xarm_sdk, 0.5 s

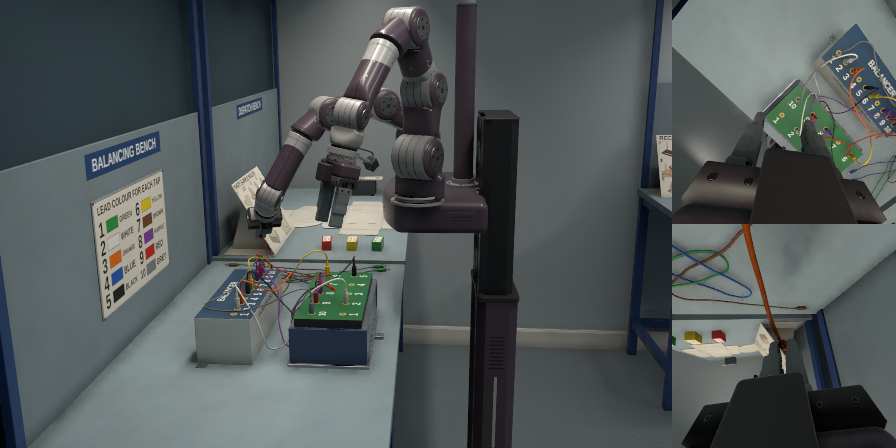R 524 -109 161, 30 -70 -65, 92 40 0, 10. L 247 445 338, 21 14 -97, 58 -82 1, 50. Base. Camera 59 1917 696, 11 -96 -24, -99 -11 -2
right.set_servo_cartesian([524.4, -108.5, 160.7, -179.8, 49.6, 113.6])
right.set_gripper_position(92)
left.set_servo_cartesian([246.9, 444.9, 338.3, 179.3, -14.7, 35.5])
left.set_gripper_position(454)
base.move(0.0, 0.0, 0.0)

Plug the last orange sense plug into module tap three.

right.set_servo_cartesian([525.2, -108.8, 243.9, -179.1, 49.9, 113.6])
right.set_gripper_position(1)
left.set_servo_cartesian([247.0, 444.8, 338.3, 179.3, -14.8, 35.5])
base.move(-0.1, 0.0, 0.0)
